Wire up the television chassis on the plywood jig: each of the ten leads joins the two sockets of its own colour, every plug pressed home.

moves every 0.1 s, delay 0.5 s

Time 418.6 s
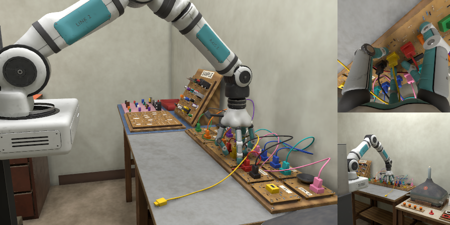C513 R556582467503600500598497520043t500469647i582473646m517523646r483524647l418474647e477458439

R454479483500499500500i489504500l510504500
R450488471500496501500i489504500l510504500
R453499459500493502500i489504500l511503500
R458505450500491502500i489504500l511503500
R462506447500490501500i489503500l511503500
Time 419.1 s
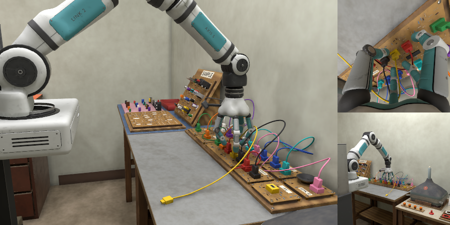C513 R549571466503600500598497520044t500470647i565479647m518524647r482524647l435479647e469449436

R463506446499490501500i488503500l511504500
R463505446499490502500i488504500l511504500
R463505446499490502500i488504500l512504500
R463506446499490501500i489504500l512504500
R464507447499491501500i490503500l512504500
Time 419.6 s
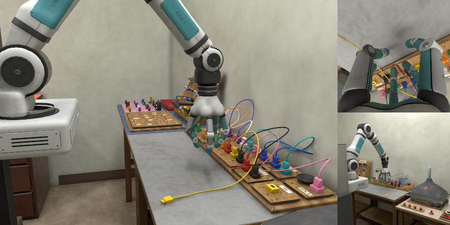C513 R522571441502600501594498535044t500470647i548485647m518524647r482524647l452484647e454435425

R467507451499493501500t500505498i495502498m496495497r504495497l506502498
R475509464t500501500i496501500m500501500r500501500l505501500
R485511478t500499500l502501500
R494507490
R499502497r499501501
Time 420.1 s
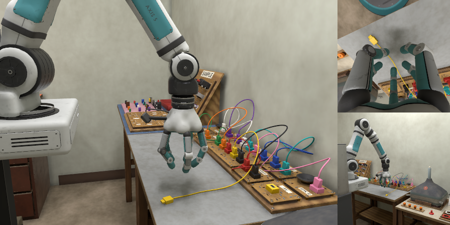C513 R504574415500600500586500550044t500470647i533489647m518524647r482524647l466489647e443429414

hold
hold
hold
R506507503500501500500
R511515507500503501500
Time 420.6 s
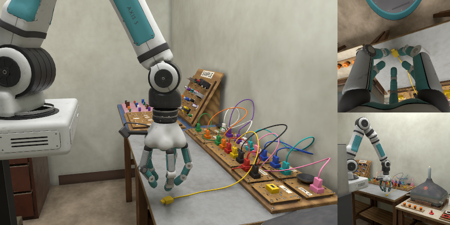C513 R496578404499600500585501553044t500470646i529490647m517524647r483524647l471491647e442429410

R510519506500503501500
R506520503500502500500
R502517501
R499512500
R499508500
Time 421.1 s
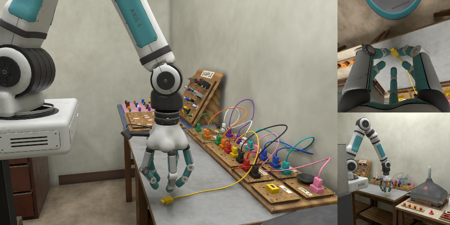C513 R499582406498600499586502550045t500470646i529490647m518525647r482524647l471491647e447431411

R499505500
hold
hold
R500499499
Rt500501500
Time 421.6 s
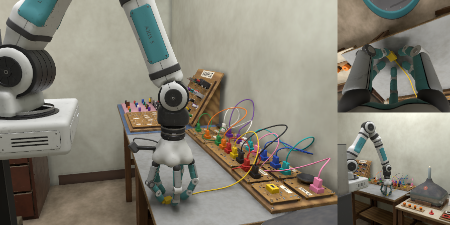C513 R500590406498600499587502549045t500469646i529490647m518525647r482524647l471491647e456436410

hold
hold
Ri491503501l509503501
Ri484506494l518505493
Ri481506490l519506490
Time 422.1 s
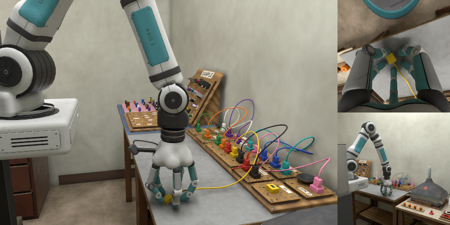C513 R500590406498600499587502549044t500470646i529490647m518525647r482524647l471491647e457436410

Ri481506489l519506489
Ri482505488l518506488
Ri482504488l518504488
Ri482502488l518502488
Rl517500488
hold
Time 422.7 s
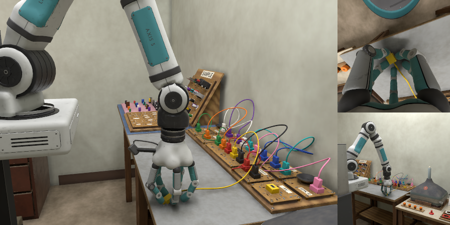C513 R500590406498600499587502549044t500470646i516496642m518525647r482524647l485496642e457436410

hold
R506489504
R513481507
R510485506
hold
